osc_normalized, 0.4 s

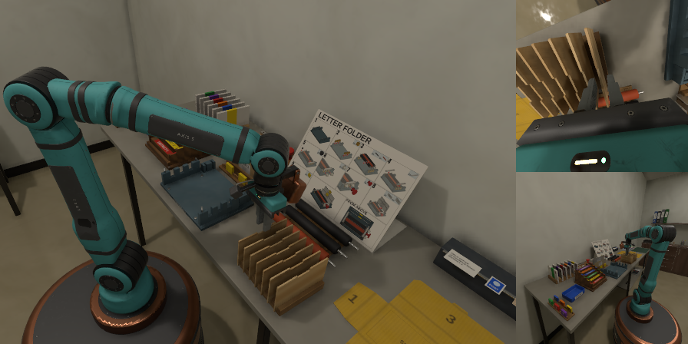R 344 -357 129, 0 1 -100, 15 99 1, 20. Camera -162 -809 802, 58 56 -59, 72 -69 6

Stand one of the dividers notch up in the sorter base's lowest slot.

[0.000, -0.008, -0.165, 0.000, 0.000, 0.000, 0.63]
